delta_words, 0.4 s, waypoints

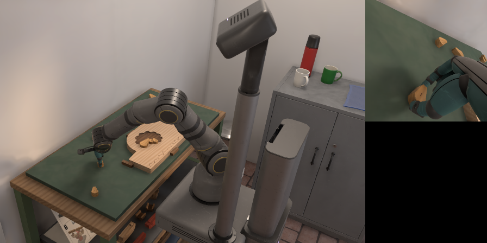R -264 908 1120, 0 100 0, -22 0 98, 16, tips 13 19 104, 13 58 105, 6 36 60. Base. Camera 948, 4 53 85, 100 -7 0

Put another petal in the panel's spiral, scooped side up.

R up 7 close 15t501509498i501492498m500500496 B500500500
